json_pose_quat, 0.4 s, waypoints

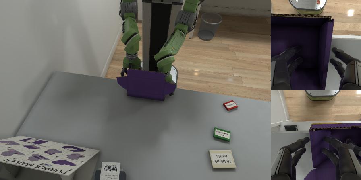R 507 -88 861, 12 0 -99, -1 100 -1, 36, tips 19 -24 146, 18 28 148, -18 24 147, -18 -38 151. L 538 88 820, 0 4 -100, -1 100 4, 86, tips 18 51 146, 18 -51 146, -18 -47 147, -18 50 146. Base. Camera 1117 84 1643, -55 -14 -82, -20 98 -3
{"right": {"position": [0.507, -0.088, 0.861], "rotation": [0.058, -0.004, 0.998, -0.002], "gripper": 0.036, "thumb": [0.019, -0.024, 0.146], "index": [0.018, 0.028, 0.148], "middle": [-0.018, 0.024, 0.147], "ring": [-0.018, -0.038, 0.151]}, "left": {"position": [0.538, 0.088, 0.820], "rotation": [0.001, 0.007, -1.000, -0.021], "gripper": 0.086, "thumb": [0.018, 0.051, 0.146], "index": [0.018, -0.051, 0.146], "middle": [-0.018, -0.047, 0.147], "ring": [-0.018, 0.050, 0.146]}, "base": [0.000, 0.000, 0.000]}

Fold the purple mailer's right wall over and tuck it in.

{"right": {"position": [0.506, -0.090, 0.859], "rotation": [0.056, -0.005, 0.998, -0.002], "gripper": 0.033, "index": [0.018, 0.024, 0.146], "middle": [-0.018, 0.022, 0.146], "ring": [-0.018, -0.023, 0.146]}, "left": {"position": [0.536, 0.090, 0.816], "rotation": [0.004, 0.009, -1.000, -0.028], "index": [0.018, -0.051, 0.147], "middle": [-0.018, -0.051, 0.147], "ring": [-0.018, 0.051, 0.146]}}
